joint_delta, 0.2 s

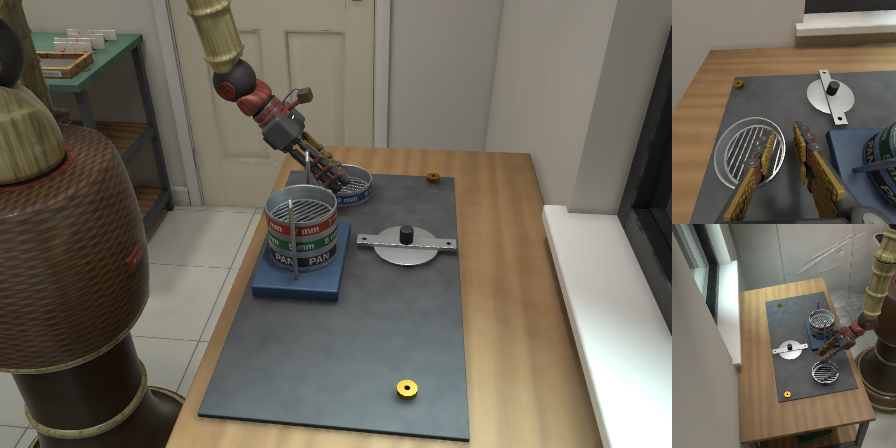R joints -38 13 54 101 -132 35 -13, 543 249 90, 70 0 -72, 0 -100 0, 30. Torso joints 288. Base. Camera 696 -813 709, -12 81 -57, 99 13 -3

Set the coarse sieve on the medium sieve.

R499523520477482513524500
